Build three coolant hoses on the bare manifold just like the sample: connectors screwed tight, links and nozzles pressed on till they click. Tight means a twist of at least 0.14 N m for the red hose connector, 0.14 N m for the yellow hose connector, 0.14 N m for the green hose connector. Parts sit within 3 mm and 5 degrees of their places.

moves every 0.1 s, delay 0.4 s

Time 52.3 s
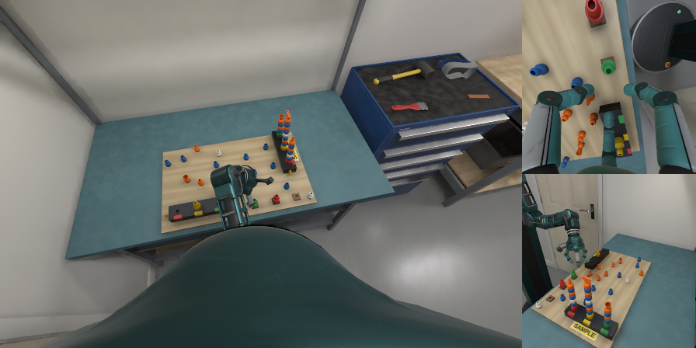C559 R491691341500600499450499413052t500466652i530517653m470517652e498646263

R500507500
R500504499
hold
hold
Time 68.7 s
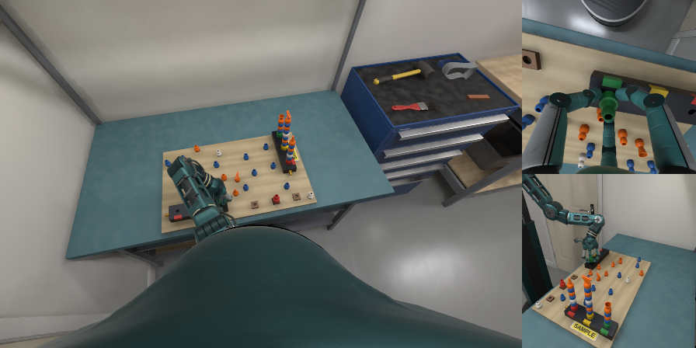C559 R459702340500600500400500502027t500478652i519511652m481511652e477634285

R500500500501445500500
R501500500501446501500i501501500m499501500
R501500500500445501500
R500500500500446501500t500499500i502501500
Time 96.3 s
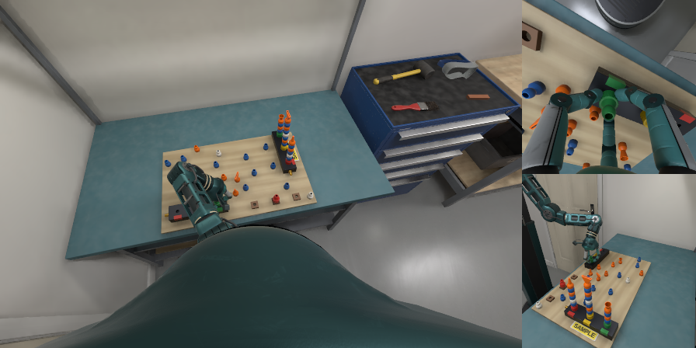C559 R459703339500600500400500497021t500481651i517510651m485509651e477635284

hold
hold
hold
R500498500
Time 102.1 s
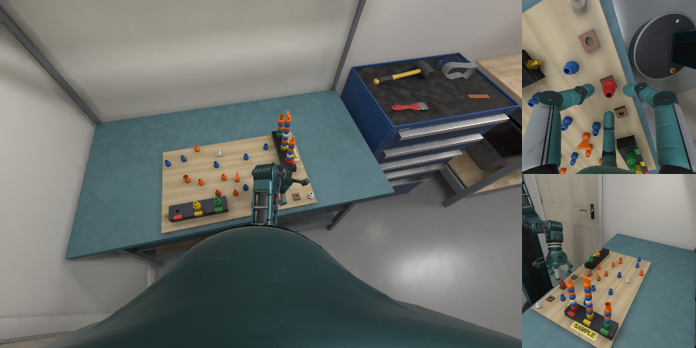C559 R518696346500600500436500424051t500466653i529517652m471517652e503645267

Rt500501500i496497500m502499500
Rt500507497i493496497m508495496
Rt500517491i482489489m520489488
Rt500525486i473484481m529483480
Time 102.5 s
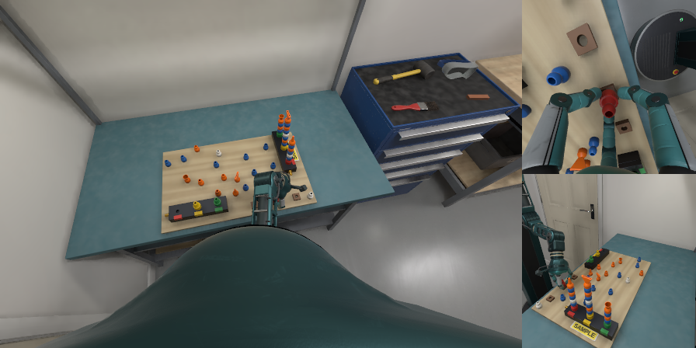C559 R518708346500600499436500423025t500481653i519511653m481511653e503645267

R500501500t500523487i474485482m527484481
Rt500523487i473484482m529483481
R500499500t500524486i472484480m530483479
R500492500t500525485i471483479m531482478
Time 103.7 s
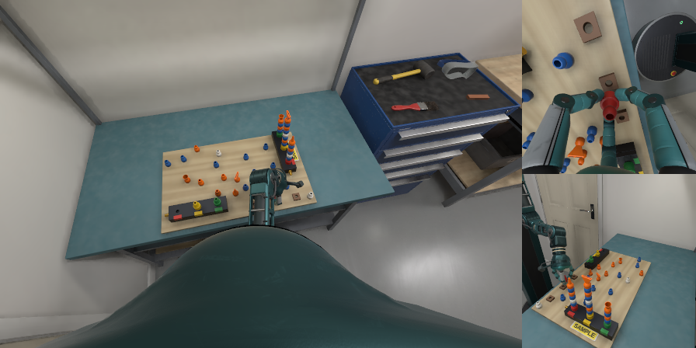C559 R510701347500600500445500417021t500483652i517510652m483510652e501645267

R427483501500474501500
R426485496500474501500
R426487491499473501500
R427492483499473501500
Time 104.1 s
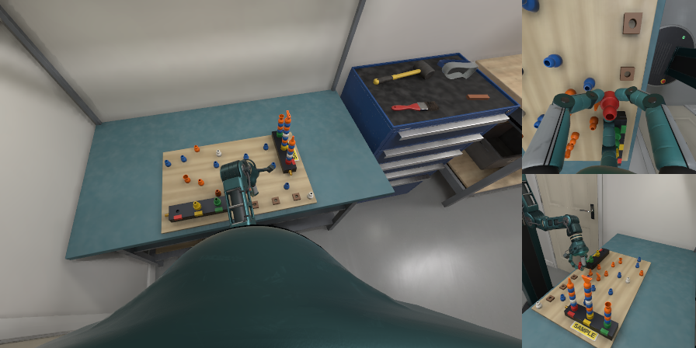C559 R482692350501600500479500402021t500483652i516510652m483510652e494644271

R430496477500474501500
R439500472500477501500
R449501471500480501500
R462502475500484501500
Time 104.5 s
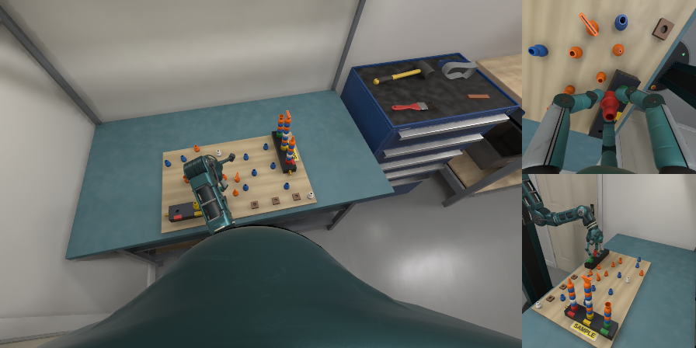C559 R451687348501600500517500401021t500483652i516510652m483510652e485641274

R472502480500488501500
R482502488499492501500
R489501493499496501500
hold
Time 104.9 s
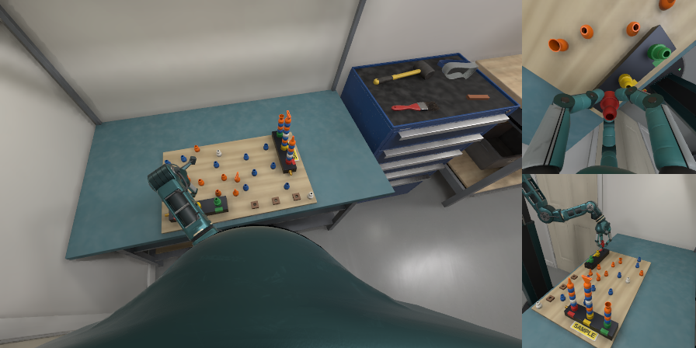C559 R427687336501600500547500412021t500483652i516510652m483510652e478640272

R499500499
hold
hold
R500502500
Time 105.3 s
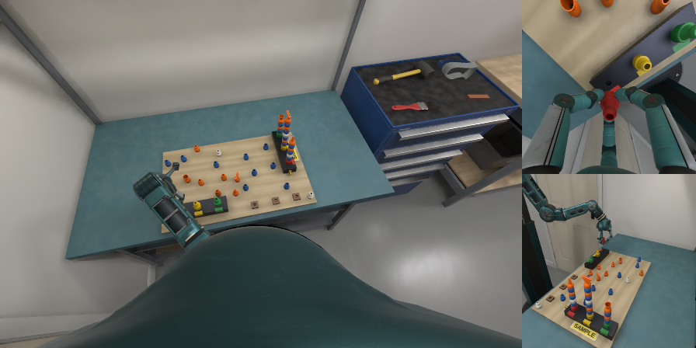C559 R420687332500600500556500417021t500483652i516510652m483510652e476640272

R500508500e500509500
R500516500500499500500e500517500
R501519500e500521500
R500514501e500516500
R500507500
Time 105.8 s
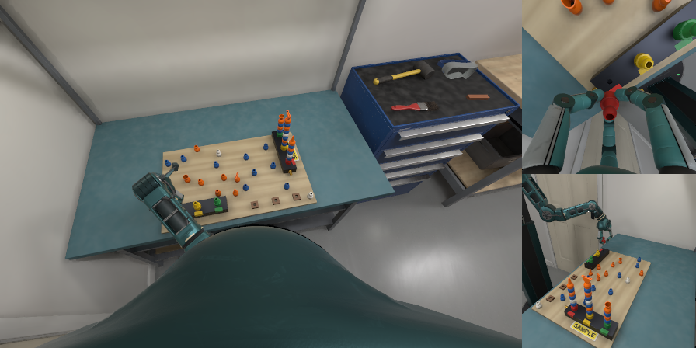C559 R420688332500600500555500417021t500483652i516510652m483510652e476641272

hold
hold
hold
hold
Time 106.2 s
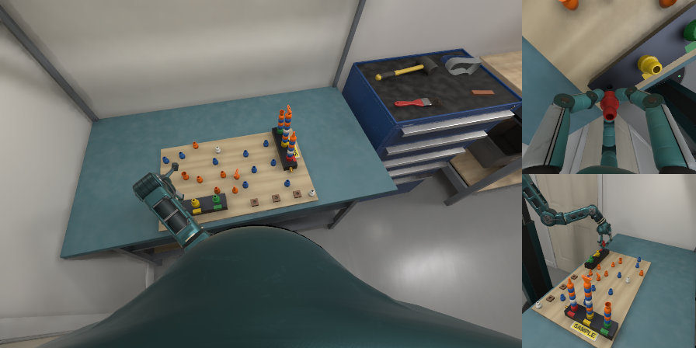C559 R420687332500600500556500417021t500483652i516510652m483510652e477640272

R501508500
R501515500
R501516500
R501511500
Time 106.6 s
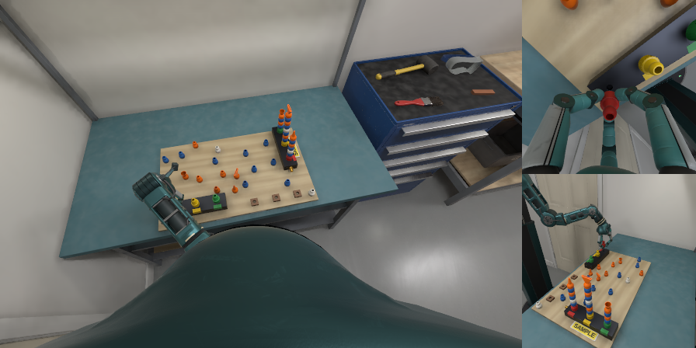C559 R420687332500600500556500417021t500483652i516510652m483510652e476640272

R501508500
R500506500
R500504500i469484478m531481477
R501503500500504500500i469484478m531481477
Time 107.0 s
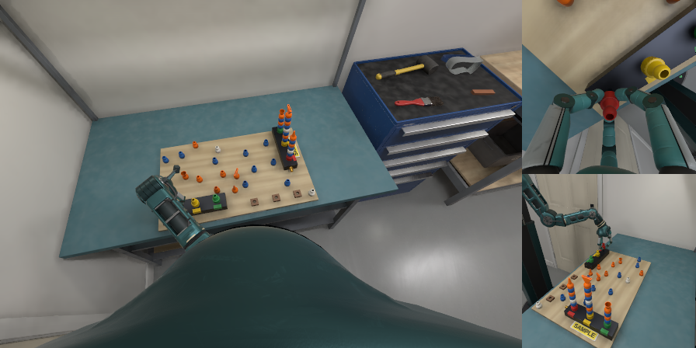C559 R420692332500600499556500417021t500483652i516510652m483510652e477640271

R501502499500522500500i469484478m532481477
R501502499500541499500i469484477m532480476
R501502499500552499500t499526485i469484478m532480476
R501502499500555499500i469484478m532480476
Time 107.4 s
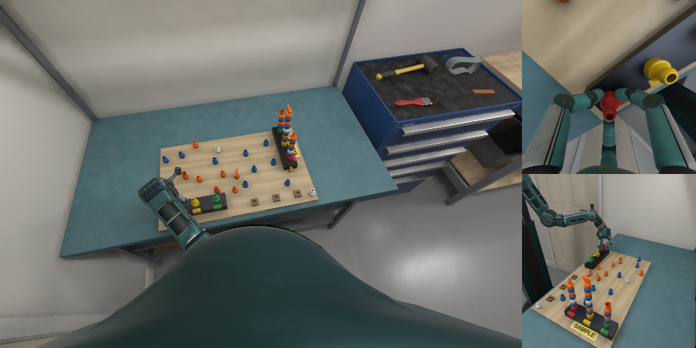C559 R420694332500600499556500417021t500483652i516509652m483510652e477640271

R501502498500556500500i469484478m532480476
R501502498500555499500i469484478m532480476
R500502498500554499500t499526485i469484478m532480476
R500502498499555499500t499526485i469484478m532480476
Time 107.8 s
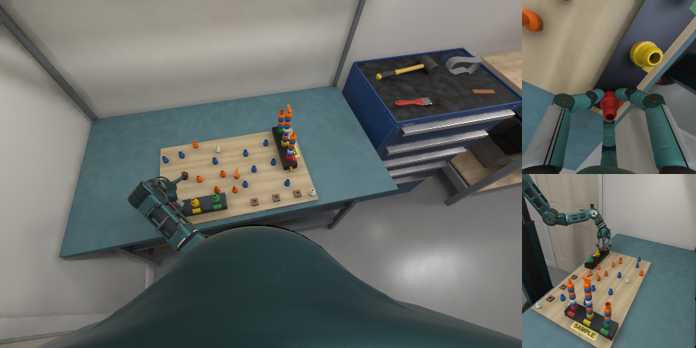C559 R420694332500600500502500400021t500483652i516509651m483510652e470637273

R500502499499555500500t499526485i469484478m532480476
R500501499499552499500t499526485i469484478m532480476
R500499499499534499500t499526485i469484478m532480476
R500497499t499526485i469484478m532480476
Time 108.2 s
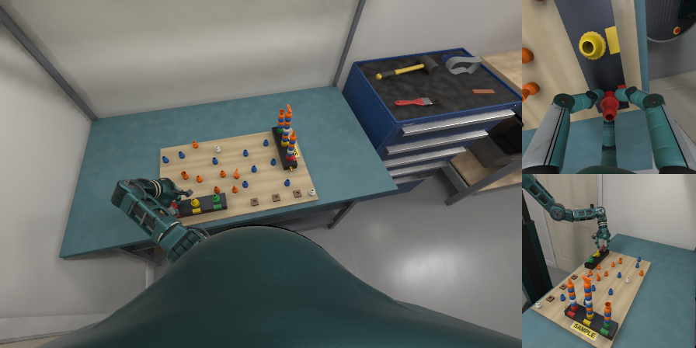C559 R420694331499600501432500427021t500483652i516509651m483510652e459629280

Rt499526485i469484478m532480476
R500497499t499526485i469484478m532480476
Rt499525485i469484478m532480476
Rt499525485i469484478m532480476
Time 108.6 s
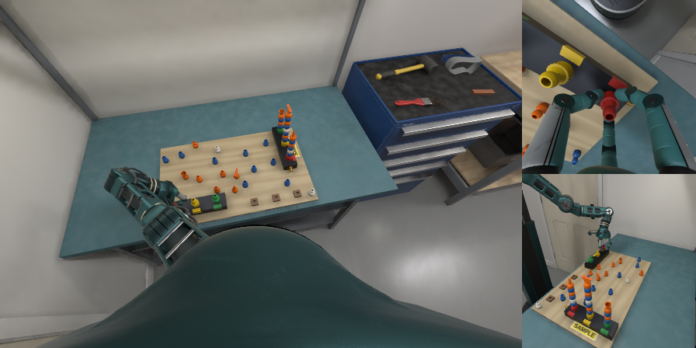C559 R421694331500600500403500477021t500483652i516509651m483510652e453620286

Rt499520490i476488485m525484484
R499499500t500507497i491496496m509494496
R499500500500499500500t500499500i501500500m499500500
R499501500t500499500
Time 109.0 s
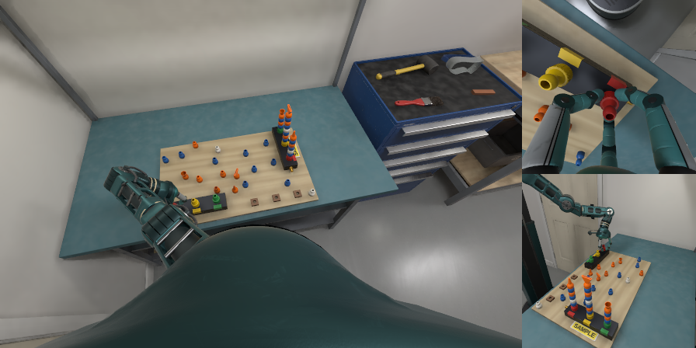C559 R421694331500600500403500477021t500483652i516509651m483510652e453620286

R499501500500495500500t500499500i501501500m499501500
R499501500500477500500t500499500i501501500m499501500
R499501500500458500500t500497499i503502499m497502499
R500501499500447500500m498501500
R501500499500446500500i501501500
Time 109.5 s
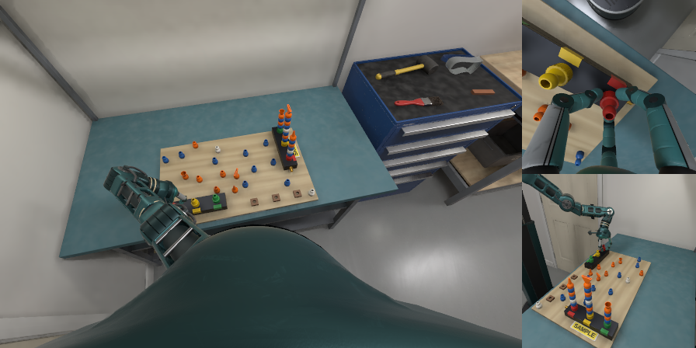C559 R420694331500600500403500476026t500480653i518510652m481511652e452619287

R502500500500445501500
R501500500500445501500
R501501500501445500500
R501500500501446500500t500499500
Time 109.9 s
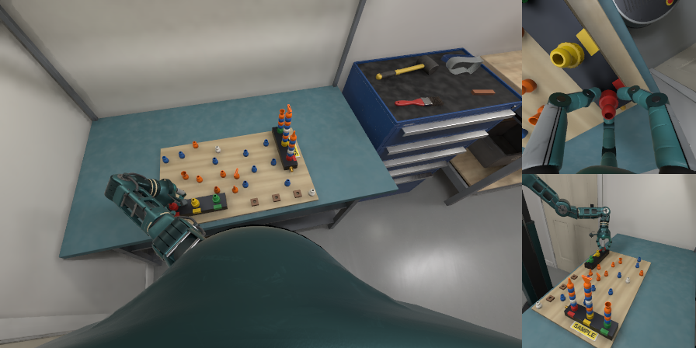C559 R420695331500600499433500426031t500477652i521512651m479512652e462631278

R501500500500446501500t500499501
R501500501500449501500t500499501i501500501
R501500501501467501500
R500500501501486501500t500499500
